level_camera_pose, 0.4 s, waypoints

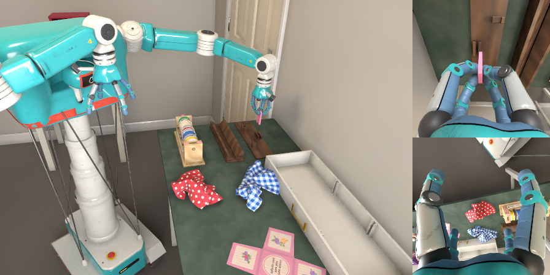R -276 405 812, 0 100 0, 71 0 70, 126, tips 0 -73 123, 72 0 123, 0 72 123, -72 0 123. L 243 598 1140, -1 100 0, -49 0 -87, 6, tips 0 8 122, 12 0 122, 0 -12 122, -8 0 123. Base. Camera 739, 1 54 84, 100 -2 0
R431601453500600500571500570126t500500500i500500500m500500500r500500500 L561650535499600500451500413006t500500500i500500500m500500500r500500500 B500500500

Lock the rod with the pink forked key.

L539644521499600500497500400000t500488493i482500490m500518488r518500488
